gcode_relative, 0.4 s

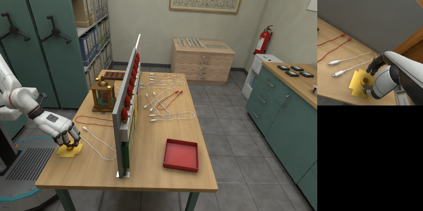R 595 -333 56, 4 1 -100, 98 -18 4, 45, tips 21 33 176, 34 99 178, 9 99 178, -14 57 94, -30 56 85. Base. Camera 993 -990 753, 5 82 -57, 100 -2 6

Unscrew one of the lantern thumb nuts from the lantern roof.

G91 G1 X-0.1 Y0.2 Z4.1 A0.0 B0.0 C0.0 S44.3
M100 (index) 0.0 1.2 0.0
